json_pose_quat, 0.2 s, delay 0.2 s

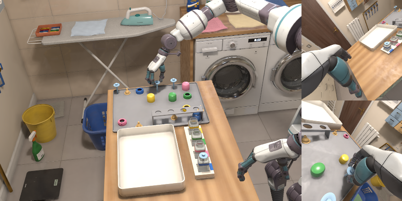R 556 -692 91, -1 0 -100, 98 18 -1, 32, tips 21 30 154, 34 82 155, 9 83 154. L 600 353 352, 1 0 -100, -87 50 0, 119, tips 21 14 152, 30 -130 154, 6 -130 154. Base. Camera 1194 942 1268, -27 -75 -60, -92 38 -6
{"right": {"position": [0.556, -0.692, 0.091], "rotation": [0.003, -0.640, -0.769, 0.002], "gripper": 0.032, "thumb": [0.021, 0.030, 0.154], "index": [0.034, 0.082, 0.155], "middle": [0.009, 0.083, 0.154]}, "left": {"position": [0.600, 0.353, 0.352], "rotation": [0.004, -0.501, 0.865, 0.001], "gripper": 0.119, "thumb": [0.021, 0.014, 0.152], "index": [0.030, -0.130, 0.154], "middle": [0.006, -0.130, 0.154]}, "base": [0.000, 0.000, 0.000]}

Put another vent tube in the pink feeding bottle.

{"right": {"position": [0.556, -0.693, 0.117], "gripper": 0.017, "thumb": [0.022, 0.035, 0.153], "index": [0.033, 0.078, 0.154], "middle": [0.009, 0.082, 0.154]}, "left": {"position": [0.599, 0.353, 0.352]}}
